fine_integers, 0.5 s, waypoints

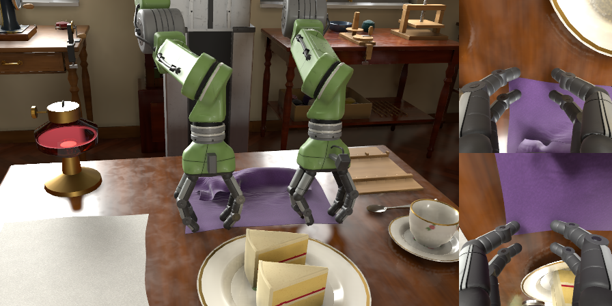R 600 -108 782, 21 0 -98, 3 100 0, 41, tips 18 -29 146, 18 29 146, -18 30 146, -18 -29 146. L 612 105 781, 21 0 -98, -3 -100 0, 42, tips 18 29 147, 18 -29 146, -18 -29 146, -18 29 147. Base. Camera 1274 -226 1247, -88 20 -43, 20 98 3
60014,-10812,78184,430,29337,28,4123,1842,-2869,14638,1842,2854,14613,-1842,2963,14626,-1842,-2922,14645,61213,10461,78108,31238,-413,3279,4174,1829,2900,14661,1842,-2874,14611,-1842,-2909,14643,-1842,2897,14651,0,0,0

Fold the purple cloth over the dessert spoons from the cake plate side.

60091,-10719,77630,417,29340,13,3984,1840,-2706,14627,1842,2704,14608,-1842,2763,14626,-1842,-2722,14645,61295,10451,77554,31225,-415,3287,3900,1829,2600,14661,1842,-2674,14711,-1842,-2704,14711,-1842,2652,14711,-1,-2,1
